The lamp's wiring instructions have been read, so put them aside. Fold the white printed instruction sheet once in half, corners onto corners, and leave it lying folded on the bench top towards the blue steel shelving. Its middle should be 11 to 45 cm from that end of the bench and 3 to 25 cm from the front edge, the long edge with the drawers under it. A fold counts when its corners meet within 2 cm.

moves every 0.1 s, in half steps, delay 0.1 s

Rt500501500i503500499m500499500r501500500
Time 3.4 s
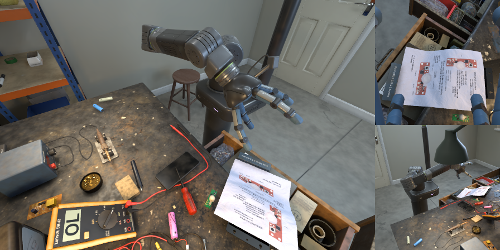C545 R551577330568557453429534439150t500414647i586500647m500586647r414500647e464562437

Rt500502500i514500493m500495501r505500501
Rt500518506i516500492m500493502r517500505
Rt500519506i515500492m500493502r517500505
Rt500517504i513500491m500493501r517500504
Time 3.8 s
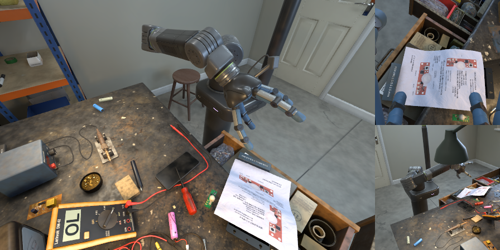C545 R551577330568557453429534439142t500423650i598500641m500581648r423500649e464562437

Ri511500492m500494501r517500503
Rt500505500i509500492m500495500r517500502
Rt500505500i509500493m500495500r517500501
Rt500506500i506500495m500495500r517500500
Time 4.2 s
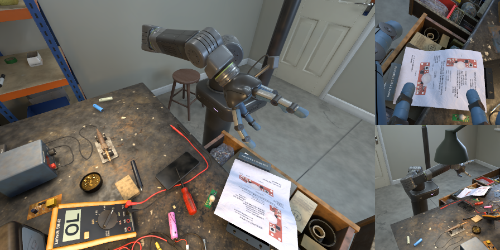C545 R551577330568557453429534439119t500437652i612500631m500573649r446500653e464562437

Rt500506499m500495500r517500499
Rt500506499m500495500r517500498
Rt500506498m500495499r516500497
Rt500507498m500495499r516500496
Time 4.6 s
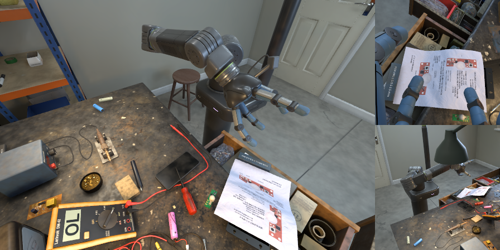C545 R551577330568557453429534439105t500445651i615500628m500567649r465500652e464562437

Rt500507498m500495499r516500495
Rt500508498m500495499r515500495
Rt500508498m500494499r515500494
R509508492503508505500t500507498m500495499r515500493
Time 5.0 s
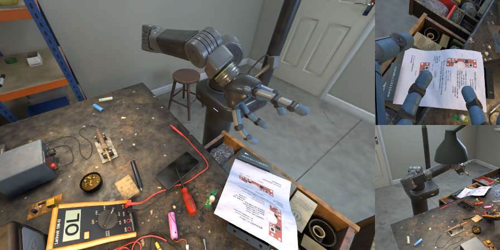C545 R551577330568557453429534439092t500453649i615500628m500561648r481500647e464562437

R523522483509522513500t500504498r514500492
R540538470516540525500r514500492e545362474
R552552459522552534500r513500491e572330449
R561560454524560537500r512500491e597326421
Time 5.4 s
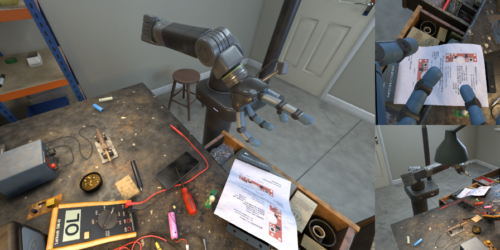C545 R553580327558564449420532449083t500459647i615500628m500557647r498500638e466553436

R565560449525562539500r512500490e621336399
R565560449525564539500r511500490e637358384
R562556449522562538500r508500491e652382377
R557552452521560536500r505500493
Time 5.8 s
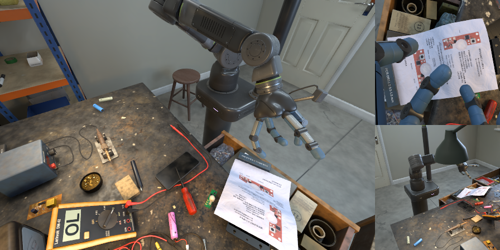C545 R563592319523581446403517484083t500459646i615500628m500557647r513500625e487524418

R554548454518556536500r503500494e651442380
R552544455517554534500e643476378
R552544455518552531500
R553546457518552531500
